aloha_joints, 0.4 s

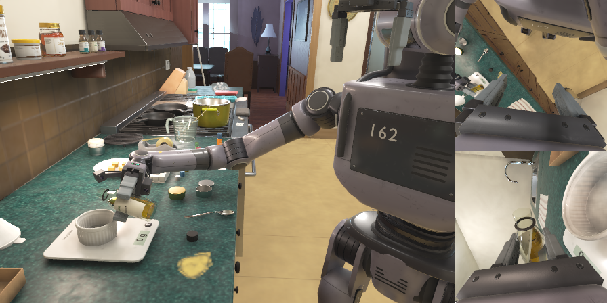R joints 33 47 -10 60 -53 66 -5, 587 -392 116, 63 77 -8, 12 -20 -97, 48. L joints 157 -6 -104 63 -21 105 -111, 275 -50 438, 0 0 -100, 0 100 0, 94. Torso joints 420. Camera 858 239 468, -64 -70 -33, -74 67 2
[2.742, -0.099, -1.824, 1.093, -0.375, 1.829, -1.940, 1.00, 0.579, 0.814, -0.178, 1.053, -0.930, 1.152, -0.087, 0.52, 0.420]

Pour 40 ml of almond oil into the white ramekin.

[2.743, -0.098, -1.823, 1.094, -0.375, 1.829, -1.939, 1.00, 0.577, 0.808, -0.181, 1.047, -0.894, 1.149, 0.010, 0.42, 0.420]
